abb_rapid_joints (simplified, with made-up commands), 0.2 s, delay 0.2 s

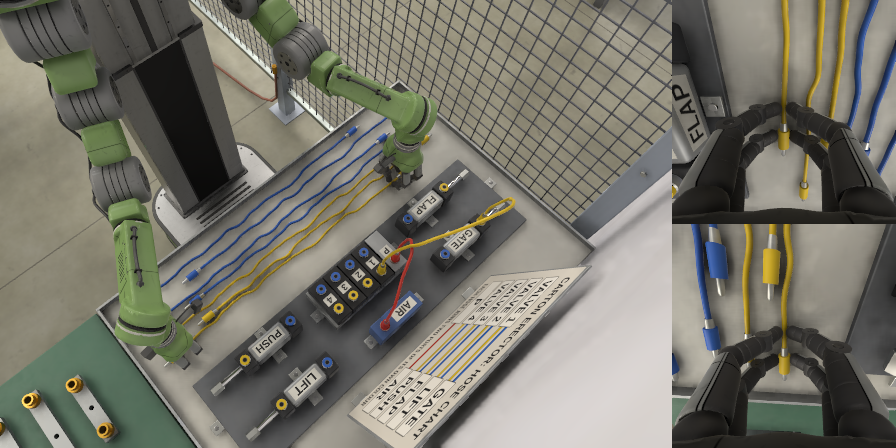R joints 23 11 28 67 52 -135 21, 513 -377 16, 0 2 -100, 99 12 0, 3, tips 18 -8 148, 18 10 148, -18 14 147, -18 -14 147. L joints 8 0 46 58 49 -130 37, 526 257 15, 1 -2 -100, -100 4 -1, 3, tips 19 9 147, 18 -10 147, -18 -14 146, -18 14 146. Torso joints 753. Base. Camera 881 -294 1159, -29 28 -91, 67 74 1
T_ROB_R: MoveAbsJ [23.1,11.2,27.9,67.2,51.9,-135.5,21.3], v10, fine, tool0;
T_ROB_R: g_MoveTo 2.5;
T_ROB_R: Set_thumb [18.2,-8.3,147.8];
T_ROB_R: Set_index [18.4,10.3,147.6];
T_ROB_R: Set_middle [-18.4,13.8,147.2];
T_ROB_R: Set_ring [-18.4,-13.6,147.1];
T_ROB_L: MoveAbsJ [8.3,-0.4,45.7,58.5,48.6,-130.5,37.2], v10, fine, tool0;
T_ROB_L: g_MoveTo 3.2;
T_ROB_L: Set_thumb [18.7,9.0,147.3];
T_ROB_L: Set_index [18.4,-10.2,147.1];
T_ROB_L: Set_middle [-18.4,-14.0,146.5];
T_ROB_L: Set_ring [-18.4,14.3,146.3];
Set_torso [753.2];
Set_base [0.0,0.0,0.0];

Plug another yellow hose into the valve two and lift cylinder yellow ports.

T_ROB_R: MoveAbsJ [23.2,11.6,27.4,66.6,51.8,-135.0,21.0], v20, fine, tool0;
T_ROB_R: g_MoveTo 0.0;
T_ROB_R: Set_thumb [18.2,0.4,144.3];
T_ROB_R: Set_index [18.4,0.4,144.1];
T_ROB_R: Set_middle [-18.4,5.2,144.2];
T_ROB_R: Set_ring [-18.4,-5.5,144.1];
T_ROB_L: MoveAbsJ [8.4,0.0,45.2,58.1,48.6,-130.0,36.9], v20, fine, tool0;
T_ROB_L: g_MoveTo 0.0;
T_ROB_L: Set_thumb [18.7,0.2,145.2];
T_ROB_L: Set_index [18.4,-0.3,143.9];
T_ROB_L: Set_middle [-18.4,-6.5,144.8];
T_ROB_L: Set_ring [-18.4,6.9,144.6];
Set_base [0.1,0.0,0.0];
